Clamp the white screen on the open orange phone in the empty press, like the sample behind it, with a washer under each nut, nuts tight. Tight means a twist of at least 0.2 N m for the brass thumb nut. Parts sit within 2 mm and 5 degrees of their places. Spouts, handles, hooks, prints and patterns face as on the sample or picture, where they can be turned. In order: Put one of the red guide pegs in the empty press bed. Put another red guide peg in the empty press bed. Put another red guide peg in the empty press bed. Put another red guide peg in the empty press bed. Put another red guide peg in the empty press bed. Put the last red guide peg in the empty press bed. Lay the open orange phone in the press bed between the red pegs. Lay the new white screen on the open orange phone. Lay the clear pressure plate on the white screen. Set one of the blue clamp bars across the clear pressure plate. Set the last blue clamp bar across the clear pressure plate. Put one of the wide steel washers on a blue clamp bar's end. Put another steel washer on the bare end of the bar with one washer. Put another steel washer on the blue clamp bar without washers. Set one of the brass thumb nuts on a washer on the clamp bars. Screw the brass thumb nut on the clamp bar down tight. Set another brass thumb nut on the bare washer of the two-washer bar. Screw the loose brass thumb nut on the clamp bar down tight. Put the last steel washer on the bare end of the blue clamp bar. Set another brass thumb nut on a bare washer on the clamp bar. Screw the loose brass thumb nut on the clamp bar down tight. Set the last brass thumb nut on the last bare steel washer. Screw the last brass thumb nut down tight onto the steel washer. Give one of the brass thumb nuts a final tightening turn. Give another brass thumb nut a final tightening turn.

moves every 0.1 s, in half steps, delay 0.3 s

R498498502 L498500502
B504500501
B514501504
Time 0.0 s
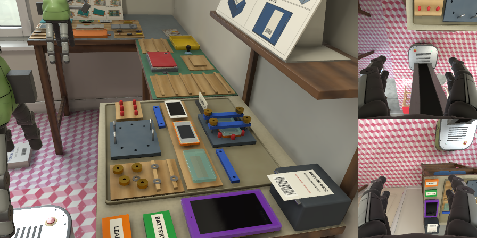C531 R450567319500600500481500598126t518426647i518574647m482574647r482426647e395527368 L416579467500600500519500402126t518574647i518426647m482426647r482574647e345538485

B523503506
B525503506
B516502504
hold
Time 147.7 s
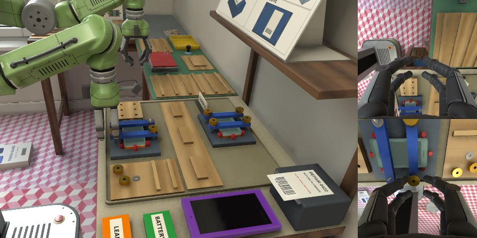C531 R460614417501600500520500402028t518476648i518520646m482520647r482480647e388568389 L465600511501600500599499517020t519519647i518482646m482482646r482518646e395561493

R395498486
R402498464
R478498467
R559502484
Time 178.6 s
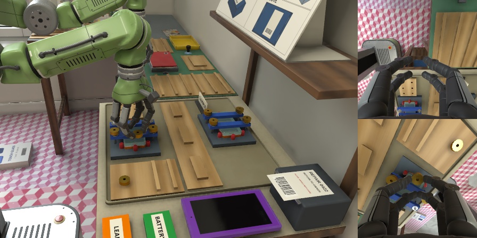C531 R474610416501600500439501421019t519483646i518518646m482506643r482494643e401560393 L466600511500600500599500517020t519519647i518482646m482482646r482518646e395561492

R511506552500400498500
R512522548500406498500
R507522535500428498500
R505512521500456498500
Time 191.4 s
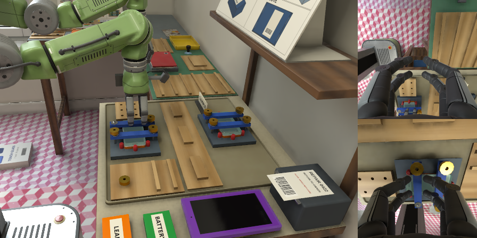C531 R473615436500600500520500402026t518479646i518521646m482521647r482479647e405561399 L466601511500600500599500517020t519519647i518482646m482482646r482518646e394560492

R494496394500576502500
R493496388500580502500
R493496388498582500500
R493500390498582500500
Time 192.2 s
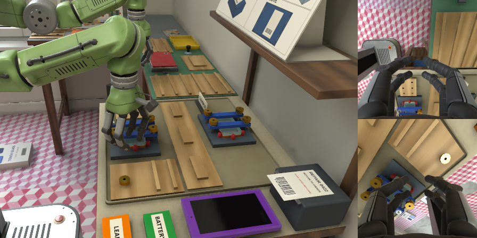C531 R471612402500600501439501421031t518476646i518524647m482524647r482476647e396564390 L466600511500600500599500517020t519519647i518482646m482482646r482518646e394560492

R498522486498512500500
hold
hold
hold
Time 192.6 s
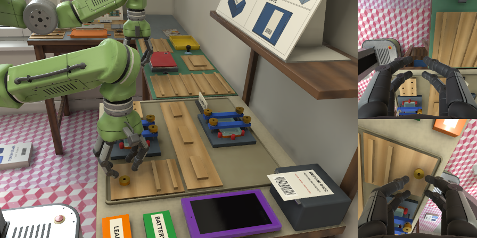C531 R471619387500600501414500449031t518476646i518524647m482524647r482476647e395569388 L466600511500600500599500517020t519519647i518482646m482482646r482518646e394560492

hold
hold
R496506497
R496514497t500502500i500497500m500496500r500503500
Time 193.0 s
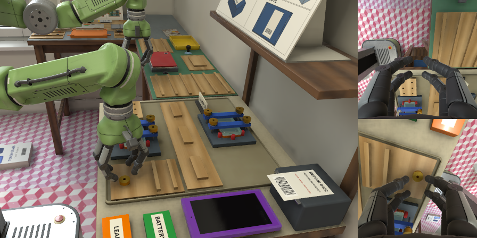C531 R471620387500600500413500451031t518476646i518524647m482524647r482476647e394569388 L466600511500600500599500517020t519519647i518482646m482482646r482518646e394560492

R496518497t500504500i500495500m500494500r500505500
R496516499t500504500r500505500
R498510500t500500501i500499500m500498499r500501500
Rt500504499i500493498m500493498r500507498
Rt500510497i500486495m500486495r500514495
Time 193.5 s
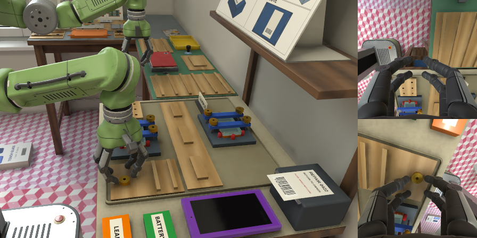C531 R470623386500600500413500451027t518478646i518522647m482521647r482478647e394570388 L466600511500600500599500517020t519519647i518482646m482482646r482518646e394560492

Rt500514494i500480492m500481492r500519492
Rt500513495i500482493r500514494
Rt500514495i500480493m500490496r500509497
Rm500492497
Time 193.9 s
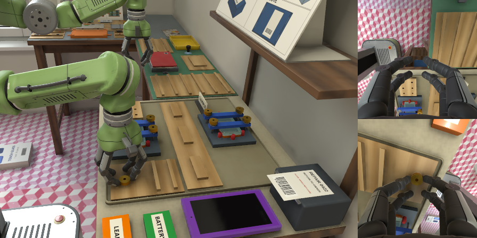C531 R470624386500600500413500451021t518481646i518518646m482510644r482489644e394571388 L466600511500600500599500517020t519519647i518482646m482482646r482518646e394560492

Rr500508497
Ri500480492
hold
hold
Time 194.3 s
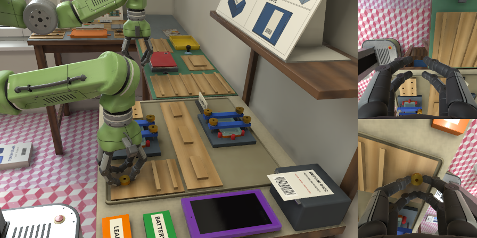C531 R470624386500600500413500451020t518482646i518517646m482505642r482493642e394571388 L466600511500600500599500517020t519519647i518482646m482482646r482518646e394560492

hold
hold
R498498502
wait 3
R498492500
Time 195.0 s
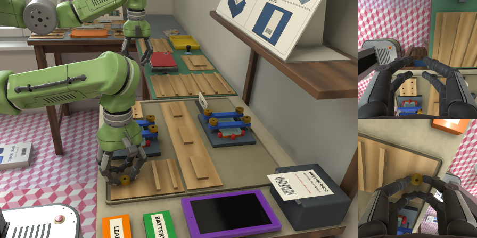C531 R470624387500600500413500451020t518481646i518517646m482505642r482494643e394571388 L466600511500600500599500517020t519519647i518482646m482482646r482518646e394560492

R498480500
R498458500e506492501 Le502498500
R498438500
R498428500
R498430500
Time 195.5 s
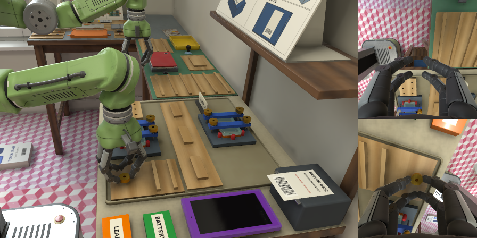C531 R470622387500600500413500451020t518481646i518517646m482505642r482494643e394570388 L466600511500600500599500517020t519519647i518482646m482482646r482518646e394560492

R498448500
R498470500
R500486500
hold
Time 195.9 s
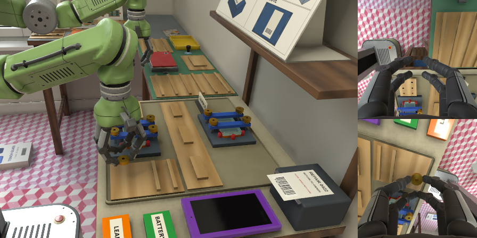C531 R470607387500600500413500451020t518481646i518517646m482505642r482494643e395564388 L466600511500600500599500517020t519519647i518482646m482482646r482518646e394560492

hold
hold
hold
hold
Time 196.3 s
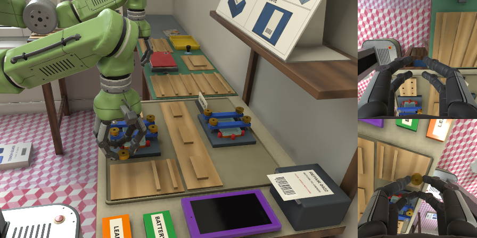C531 R470605387500600500413500451020t518481646i518517646m482505642r482494643e396563388 L466600511500600500599500517020t519519647i518482646m482482646r482518646e394560492

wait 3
B498500500
B488500500
R496498499 B474500500
B465501500
B469501500
B482500500
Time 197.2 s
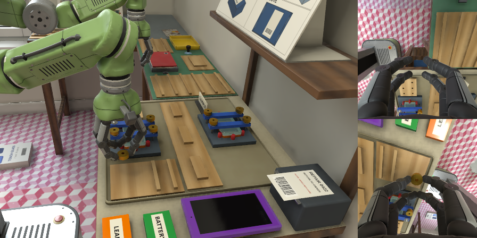C531 R470606386499600500413499451020t518481646i518517646m482505642r482494643e395563388 L465601511500600500599500517020t519519647i518482646m482482646r482518646e393560492

hold
hold
hold
hold
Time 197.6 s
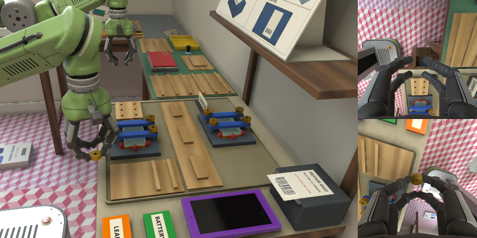C531 R454604383501600500413501451020t518481646i518517646m482505642r482494643e383563385 L450599508502600500599498517020t519519647i518482646m482482646r482518646e381560490

hold
hold
hold
hold
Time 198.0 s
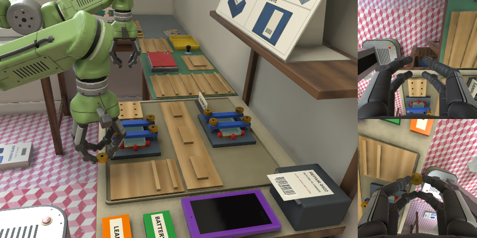C531 R459606384499600500413499451020t518481646i518517646m482505642r482494643e384563385 L455601509500600500599500517020t519519647i518482646m482482646r482518646e382560490

hold
hold
R496498512500488500500
R492498527500472498500e499510504 Le500498500
